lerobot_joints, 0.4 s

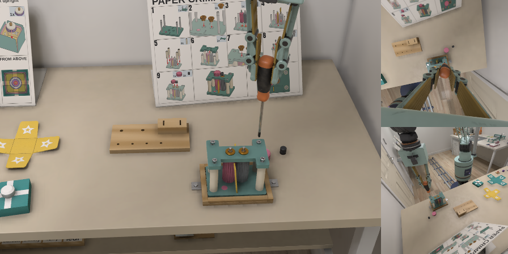R joints 53 36 76 0 69 -33, 550 -700 302, -1 0 -100, -35 -94 0, 29. Torso joints 46. Base. Camera -322 -510 869, 77 -3 -63, -5 -100 0
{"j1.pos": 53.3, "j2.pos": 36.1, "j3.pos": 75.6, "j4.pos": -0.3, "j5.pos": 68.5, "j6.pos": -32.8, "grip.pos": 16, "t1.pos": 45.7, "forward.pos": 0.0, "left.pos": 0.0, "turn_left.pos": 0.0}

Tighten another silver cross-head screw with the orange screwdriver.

{"j1.pos": 54.2, "j2.pos": 35.1, "j3.pos": 77.0, "j4.pos": -0.2, "j5.pos": 67.9, "j6.pos": -68.6, "grip.pos": 12, "t1.pos": 45.7, "forward.pos": -0.1, "left.pos": 0.0, "turn_left.pos": 0.0}
